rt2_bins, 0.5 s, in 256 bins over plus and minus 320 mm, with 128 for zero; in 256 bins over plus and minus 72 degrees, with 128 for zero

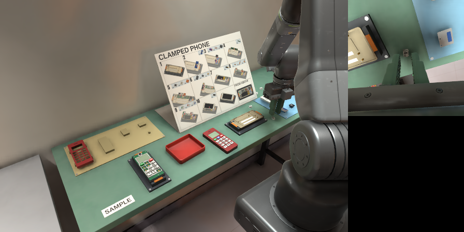R 385 -290 38, 0 0 -100, -24 -97 0, 18. Base. Camera -87 442 594, 70 -41 -58, -53 -85 -4

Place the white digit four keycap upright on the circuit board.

0 128 128 121 128 128 128 214 128 128 128
